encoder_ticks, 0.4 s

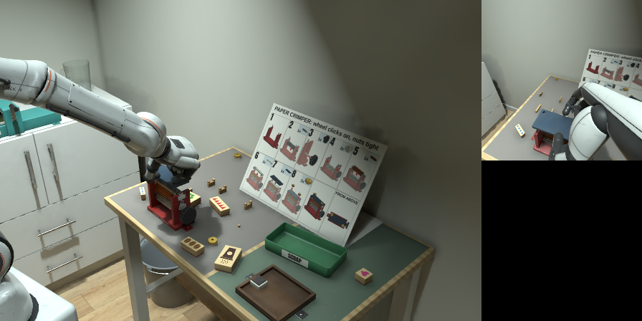R joints 14 2 126 58 28 -53, 612 6 141, 12 45 -89, 97 -24 1, 28, tips 23 32 156, 23 100 157, 9 64 89, -15 61 79, -31 59 72. Torso joints 445. Base. Camera -265 -853 831, 73 50 -47, 56 -83 0
2206,2074,3483,2708,2366,1447,28,23,32,156,23,100,157,9,64,89,-15,61,79,-31,59,72,445,0,0,2048

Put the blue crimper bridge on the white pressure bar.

2211,2078,3490,2751,2368,1402,13,24,43,152,24,90,154,9,64,89,-15,62,79,-30,59,73,445,0,0,2048
